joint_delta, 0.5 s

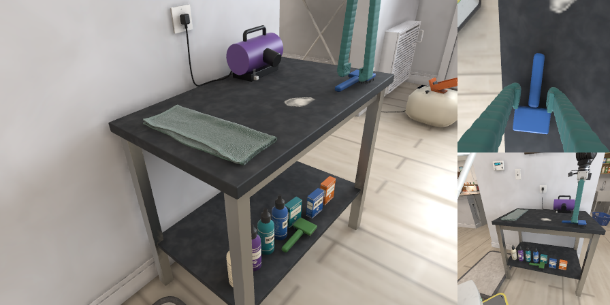R joints -9 28 83 0 69 -118, 917 135 830, 0 0 -100, 80 60 0, 55. Torso joints 158. Camera -186 582 1202, 86 1 -51, -3 -100 -7

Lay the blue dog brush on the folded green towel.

R500504513501482499500
